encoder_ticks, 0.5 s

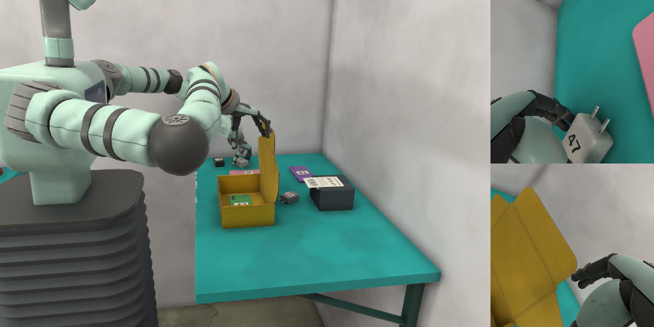R joints 75 52 -55 124 78 -93 89, 474 -57 272, 16 7 -98, 90 41 17, 81, tips 13 -8 104, 18 87 105, 3 87 105. L joints 65 67 -90 86 65 -81 110, 511 458 20, -21 27 -94, -79 -61 0, 61, tips 13 -2 104, 18 -77 106, 4 -76 105. Torso joints 286. Base. Camera 343 -929 541, 13 93 -36, 99 -14 0
2907,2644,1425,3455,2932,995,3061,81,13,-8,104,18,87,105,3,87,105,2787,2810,1029,3021,2791,1121,3294,61,13,-2,104,18,-77,106,4,-76,105,286,0,0,2048

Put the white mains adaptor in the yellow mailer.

2907,2644,1425,3455,2932,995,3061,81,13,-8,104,18,88,105,3,87,105,2787,2810,1029,3021,2792,1121,3294,43,13,-13,104,18,-69,106,4,-66,105,286,0,0,2048
